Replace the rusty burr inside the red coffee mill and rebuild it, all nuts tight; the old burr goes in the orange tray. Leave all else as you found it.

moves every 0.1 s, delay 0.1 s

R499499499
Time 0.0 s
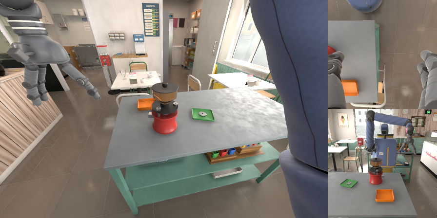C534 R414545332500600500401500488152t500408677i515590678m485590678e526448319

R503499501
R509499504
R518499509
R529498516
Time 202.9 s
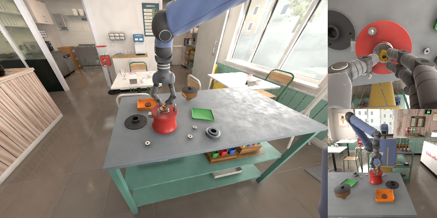C534 R498579379500600500600500496014t500481676i515517678m485518678e587452322

R500499497500452500500e492490490
R500499498500453500500
R500499499500455500500t500503500i500497500m500497500
R499504499500472500500t500504500i500496500m500496500
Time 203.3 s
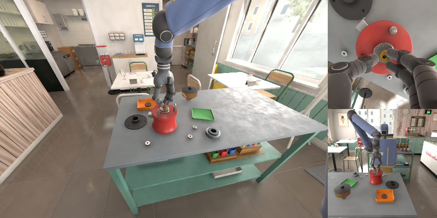C534 R498579378500600500571500571014t500481676i515517678m485518678e582447317

R499508499500490500500m500496500e503507509
R499506499t500502499m500498499
Rt500504498i500497499m500497499
Ri500498499
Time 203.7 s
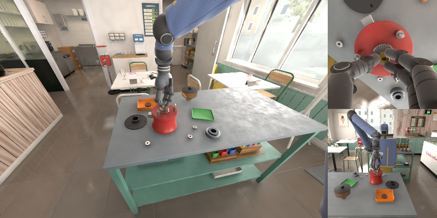C534 R498581379500600500557500582007t500484676i515513678m485514677e582448318

hold
R499501498500502500500i500497499m500497499
R499502499500518500500t500504499m500496499e521524523
R499502499500537500500e531538535
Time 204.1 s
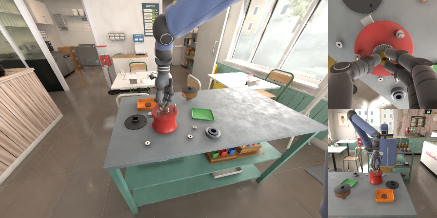C534 R498581379500600500558500581006t500485675i515513677m485515677e582448318

R500502500500547501500t500502500
R499501499500548500500t500501500i500499500m500497500
R498502499500549500500
R499502499500550500500t500502499e507515512
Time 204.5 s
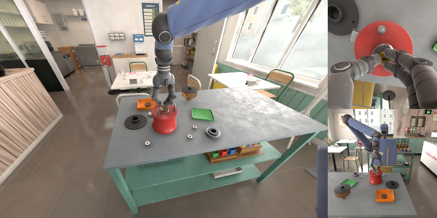C534 R498581379500600501597500523005t500486676i515513677m485515678e591459328

R500502499499550500500
R499502499499550500500e505513511
R499502499500549500500
R500502498500549500500
